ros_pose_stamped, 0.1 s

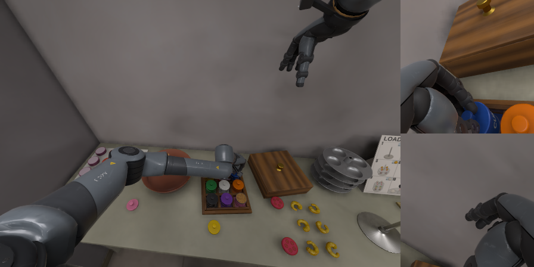R 580 -189 576, 0 0 -100, 100 0 0, 96, tips 17 -13 122, 29 106 123, 6 107 125, -18 107 121. L 581 -114 74, -2 0 -100, -74 68 2, 7, tips 16 -34 123, 24 -57 124, 6 -58 124, -14 -43 56. Base. Camera 136 10 724, 73 10 -67, 14 -99 0
right_pose: {position: {x: 0.5798, y: -0.1886, z: 0.5762}, orientation: {x: -0.707, y: -0.707, z: 0.001, w: 0.001}}
right_gripper: {position: 0.0960}
right_thumb: {thumb_x: 0.0168, thumb_y: -0.0127, thumb_z: 0.1219}
right_index: {index_x: 0.0291, index_y: 0.1060, index_z: 0.1235}
right_middle: {middle_x: 0.0056, middle_y: 0.1070, middle_z: 0.1246}
right_ring: {ring_x: -0.0180, ring_y: 0.1068, ring_z: 0.1211}
left_pose: {position: {x: 0.5814, y: -0.1143, z: 0.0735}, orientation: {x: 0.402, y: -0.916, z: -0.006, w: 0.008}}
left_gripper: {position: 0.0067}
left_thumb: {thumb_x: 0.0164, thumb_y: -0.0343, thumb_z: 0.1226}
left_index: {index_x: 0.0245, index_y: -0.0574, index_z: 0.1237}
left_middle: {middle_x: 0.0056, middle_y: -0.0576, middle_z: 0.1240}
left_ring: {ring_x: -0.0136, ring_y: -0.0429, ring_z: 0.0560}
base: {forward: 0.0000, left: 0.0000, turn_left: 0.000}

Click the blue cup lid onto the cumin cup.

right_pose: {position: {x: 0.5772, y: -0.1873, z: 0.5781}, orientation: {x: -0.707, y: -0.707, z: 0.000, w: 0.000}}
left_pose: {position: {x: 0.5800, y: -0.1140, z: 0.0781}, orientation: {x: 0.402, y: -0.915, z: -0.005, w: 0.006}}
left_gripper: {position: 0.0000}
left_thumb: {thumb_x: 0.0193, thumb_y: -0.0573, thumb_z: 0.1136}
left_index: {index_x: 0.0235, index_y: -0.0463, index_z: 0.1193}
left_middle: {middle_x: 0.0056, middle_y: -0.0472, middle_z: 0.1188}
left_ring: {ring_x: -0.0134, ring_y: -0.0425, ring_z: 0.0564}
